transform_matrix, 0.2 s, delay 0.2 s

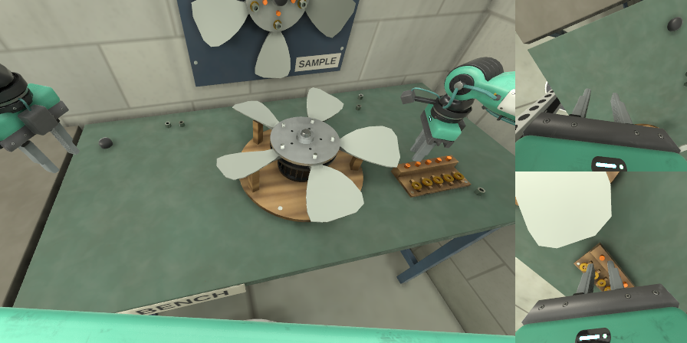R 597 -403 81, 0 1 -100, 97 -23 0, 25. L 423 393 205, 0 0 -100, 97 -25 0, 40. Base. Head 3 50. Camera 132 3 533, 64 3 -77, 5 -100 0
right matrix: 0.228 0.974 0.002 0.597 0.974 -0.228 0.010 -0.403 0.010 -0.001 -1.000 0.081; gripper: 0.025
left matrix: 0.249 0.968 0.001 0.423 0.968 -0.249 0.000 0.393 0.000 0.001 -1.000 0.205; gripper: 0.040
base: 0.000 0.000 0.000
head: 0.048 0.871

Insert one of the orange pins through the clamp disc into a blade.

right matrix: 0.230 0.973 0.004 0.597 0.973 -0.230 0.008 -0.403 0.009 0.002 -1.000 0.071
left matrix: 0.250 0.968 0.001 0.423 0.968 -0.250 -0.002 0.394 -0.002 0.001 -1.000 0.205
head: 0.045 0.872
